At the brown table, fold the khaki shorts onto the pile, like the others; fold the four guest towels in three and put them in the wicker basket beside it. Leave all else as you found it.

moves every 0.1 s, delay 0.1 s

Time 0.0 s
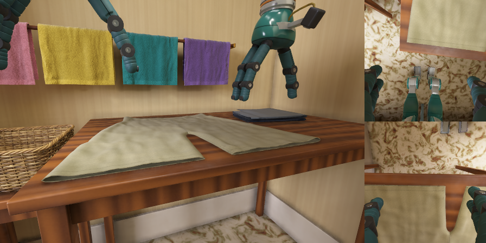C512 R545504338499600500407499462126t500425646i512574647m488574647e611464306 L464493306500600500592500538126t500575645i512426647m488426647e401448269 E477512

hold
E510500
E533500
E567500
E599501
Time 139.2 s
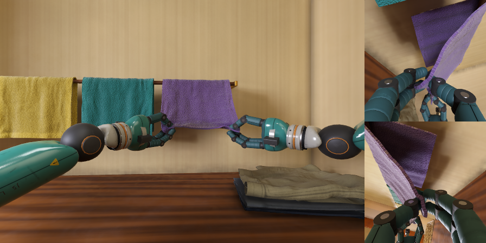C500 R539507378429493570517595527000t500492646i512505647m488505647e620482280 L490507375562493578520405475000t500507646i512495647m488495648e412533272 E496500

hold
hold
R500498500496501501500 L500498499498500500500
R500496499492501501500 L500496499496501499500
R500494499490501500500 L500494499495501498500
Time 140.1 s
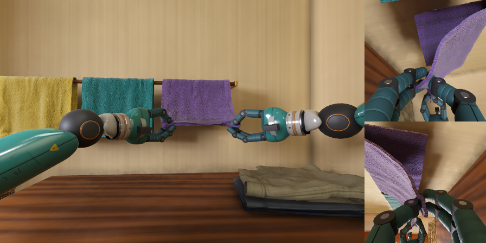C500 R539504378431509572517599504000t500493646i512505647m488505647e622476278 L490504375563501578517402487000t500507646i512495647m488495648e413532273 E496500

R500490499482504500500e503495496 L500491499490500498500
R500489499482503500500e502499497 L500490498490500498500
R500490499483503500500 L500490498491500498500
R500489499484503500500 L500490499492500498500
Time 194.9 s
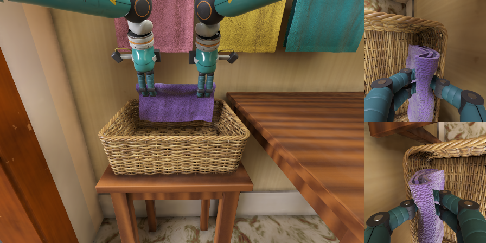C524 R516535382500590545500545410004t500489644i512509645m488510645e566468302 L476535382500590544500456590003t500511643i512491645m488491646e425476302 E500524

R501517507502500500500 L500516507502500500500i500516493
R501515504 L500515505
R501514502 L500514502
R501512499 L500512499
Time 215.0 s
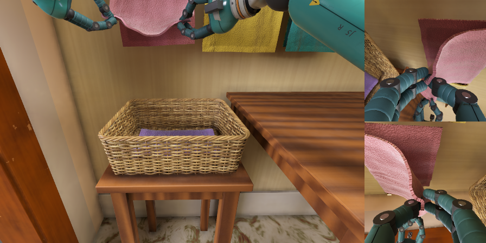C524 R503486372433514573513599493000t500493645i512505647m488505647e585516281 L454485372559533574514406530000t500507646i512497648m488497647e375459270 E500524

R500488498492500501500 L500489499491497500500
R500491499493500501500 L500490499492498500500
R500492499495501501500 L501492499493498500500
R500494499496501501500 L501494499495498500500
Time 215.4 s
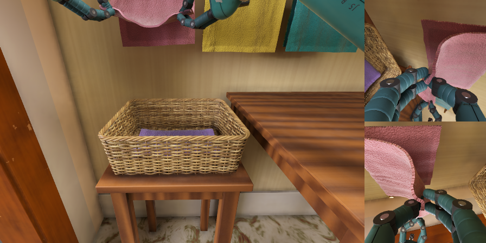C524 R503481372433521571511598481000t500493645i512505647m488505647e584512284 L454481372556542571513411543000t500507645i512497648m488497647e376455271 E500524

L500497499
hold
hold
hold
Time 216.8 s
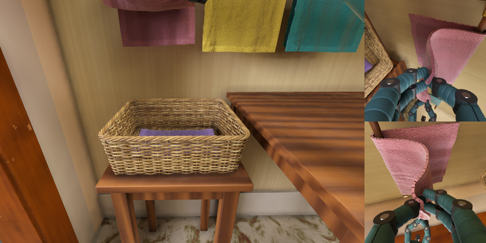C524 R503468371433519572505598479000t500493645i512505647m488505647e582506289 L454468371558540571506411546000t500507645i512497648m488497647e376451270 E500524

R500474499501501502500 L500475499501501496500
R500474499501501502500 L499475499502501497500
R500474500501500502500 L499474499502501498500
R500475500502500501500 L500475499502501498500
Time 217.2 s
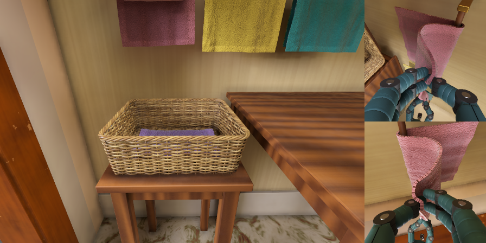C524 R503456370433515573501598480000t500493645i512505647m488505647e580500292 L454456371561535571501410544000t500507645i512497648m488497647e376450270 E500524

R501476499503500501500 L500475499503501499500
R501476499 L500476499504500499500
R500475499502501500500 L500476499505500499500
R500474499503501500500 L500475499505501499500
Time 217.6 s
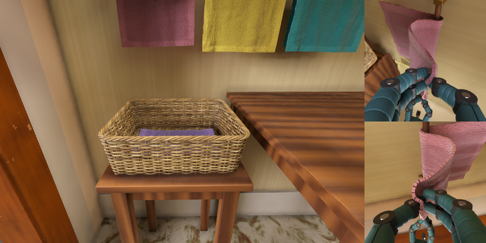C524 R503445370433512573499599483000t500493645i512505647m488505647e579495295 L454445370562531572500408540000t500507645i512497648m488497647e377448270 E500524

R500474500503500500500 L500475499505501500500e502493500
R500474500503500500500 L500475500505501500500e503492501
R500474499503500500500 L500474499506501500500
R500474499503501500500 L500474499506500500500
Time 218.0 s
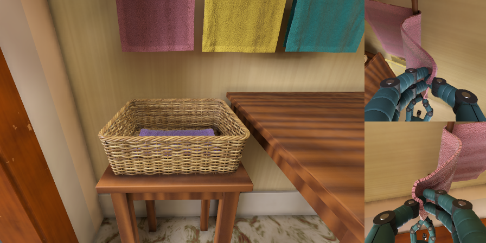C524 R503434370433509574500599488000t500493645i512505647m488505647e578487297 L454434370563525573500405533000t500507645i512497648m488497647e377445270 E500524

R500472499 L499473499506500500500
R500473499502500500500 L500474499506501499500
R500473499503500500500 L500474499506501499500
R500474499503501500500 L500475499506500500500
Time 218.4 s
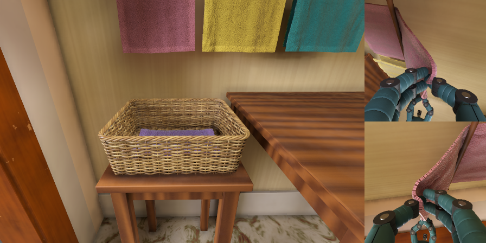C524 R503422369434506574500600491000t500493645i512505647m488505647e577479300 L454422370564518575500403524000t500507645i512497648m488497647e379444271 E500524

R500475499 L499475499506500500500
R500475499502501500500 L499474498505500500500
R500475498503500500500 L500476498505500500500
R501476498 L501477499504500500500
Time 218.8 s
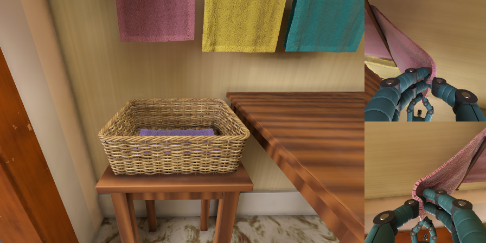C524 R503411369434504575500600495000t500493645i512505647m488505647e575471301 L454411369564512576500401516000t500507645i512497648m488497647e380442272 E500524

R501477498502500501500 L500477499504500500500
R501476498502501501500 L500476498504500500500
R500475498502501500500 L500476497504500500500
R500474498502500500500 L500475497504500500500
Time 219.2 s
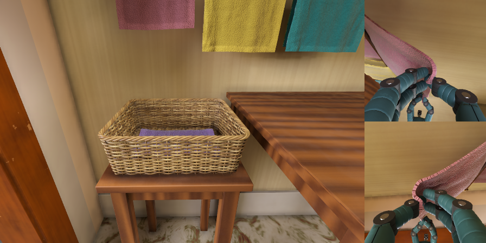C524 R503401368434501576499600498000t500493645i512505647m488505647e573464301 L454401369564508576500401510000t500507645i512497648m488497647e382439273 E500524

R501475498502500500500 L500474497504500500500
R502474497502501500500 L501474498504500500500
R501474496502501500500 L501474497504500500500e508488503
R501474496502500500500 L501475496503500499500
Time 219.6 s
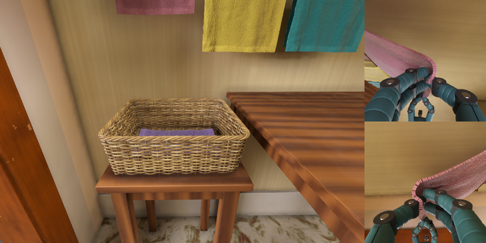C524 R503390367435499576500600501000t500493645i512505647m488505647e571455301 L454390367565503576500400504000t500507645i512497648m488497647e386436275 E500524

R501475497502500500500 L501475496503500500500
R501475497502501500500 L501476497503499500500
R501477496502501500500 L501477496503499500500
R501478495 L501479496503500500500
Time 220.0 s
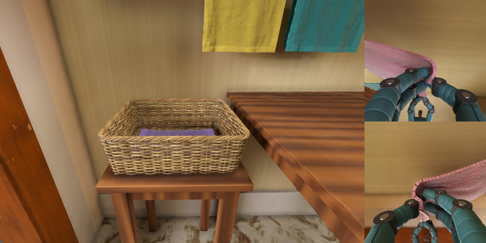C524 R504378366435498576500600503000t500493645i512505647m488505647e569446300 L455379366564500577500400500000t500507645i512497648m488497647e389431276 E500524

R501480495502500501500 L501479496503500500500
R502482495 L501481495503500500500
R502484496501500500500 L502484495
R502486495501501500500 L501487495502500500500
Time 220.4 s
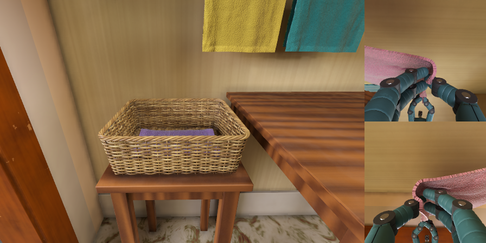C524 R504370364435495576499600506000t500493645i512505647m488505647e568440298 L455370364564497576500400496000t500507645i512497648m488497647e392428277 E500524

R501489494 L501490494
R502493494501500500500 L502493494
R502495494 L502496494501500500500
R503499493500500500500 L503499493
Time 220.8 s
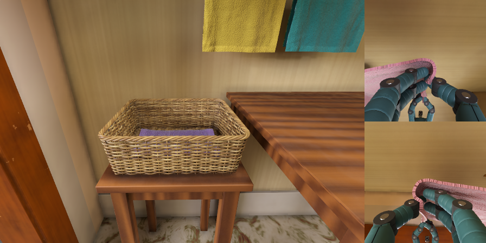C524 R505365361436495576500600507000t500493645i512505647m488505647e567436297 L456365362564495576500400494000t500507645i512497648m488497647e394426277 E500524

R503502490 L503502491500500499500
R504505488499500500500 L504504488499500500500
R505506486498500500500 L505506486498500500500
R505508485498500500500e505506502 L506508484498500500500
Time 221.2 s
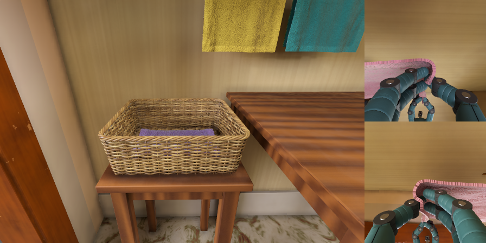C524 R506365358436495577500600507000t500493645i512505647m488505647e570437297 L457365358564495576499400494000t500507645i512497648m488497647e391426275 E500524

R506509485498500500500 L506509484498500500500
R506510485497499500500 L506510485498500500500
R506510487497500500500 L507510487497501500500
R506511490497500500500 L506511490497501500500
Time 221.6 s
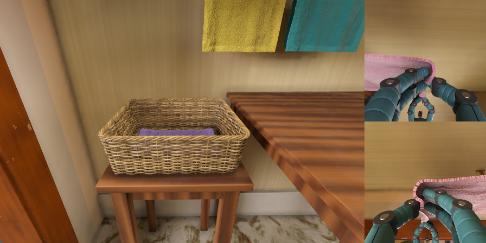C524 R509369351436498577500600503000t500493645i512505647m488505647e573440298 L460369351564497577499400497000t500507645i512497648m488497647e387427271 E500524

R506512493497500500500 L506512493497500500500
R506513495497500500500 L506514495497500500500
R505515496497500500500 L506516496496500500500e495500494
R505519497495500500500 L506519497495500500500
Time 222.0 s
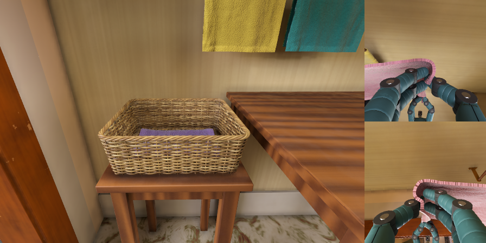C524 R511374347436501577500600499000t500493645i512505647m488505647e576444298 L462375347564501577499400501000t500507645i512497648m488497647e385428269 E500524

R506521497495500499500 L507520496495500500500
R507523497494500499500 L506524497494500501500
R507524497494500500500 L507525497494500501500
R507527497493500500500 L508526497493500500500
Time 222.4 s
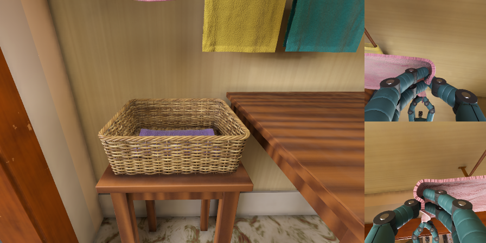C524 R513382346436506577500600493000t500493645i512505647m488505647e580449298 L465382346564506577499400508000t500507645i512497648m488497647e383429267 E500524

R507529498492500500500e506517501 L508528498493500500500
R507529498492501500500 L507530499492499500500
R506530498493501500500 L507530498492499500500
R507530498493500499500 L507530498492500500500
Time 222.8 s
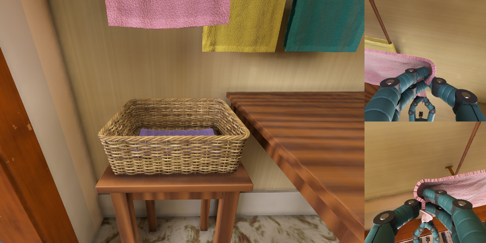C524 R517396345437515576500598481000t500493645i512505647m488505647e584456298 L468396345563515576500402520000t500507645i512497648m488497647e381431267 E500524

R507531499492500499500 L507530498493500500500
R507530499492500500500 L507530499493500500500
R506529499492500500500 L507530499492500500500e498501498
R506528499493501499500 L507528499492499501500
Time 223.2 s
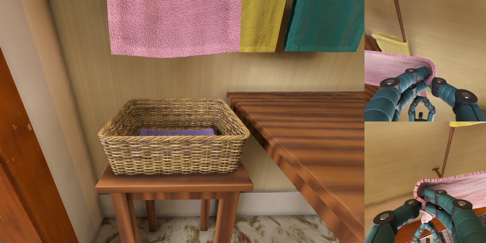C524 R520409344437523574500595470000t500493645i512505647m488505647e588464297 L471409344563523574499405530000t500507645i512497648m488497647e380433266 E500524

R506526498493501499500 L506526498493499501500
R506525499493500500500e504515498 L506525499494500500500
R505523500494500500500 L505523500494500500500
R504521500495500500500 L505521500495500500500
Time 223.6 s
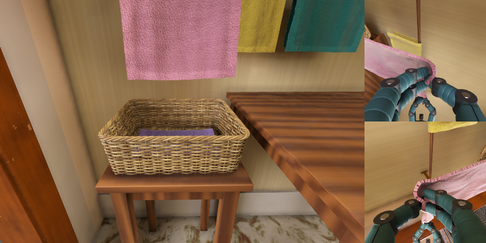C524 R523421343438531572500592460000t500493645i512505647m488505647e591471296 L474421343562531572500408540000t500507645i512497648m488497647e379434266 E500524

R504517499496501499500 L504517499495500500500
R503514499496500499500 L503514499496500500500
R502512499497500500500 L503511499497499500500
R501507500498500500500 L502507499
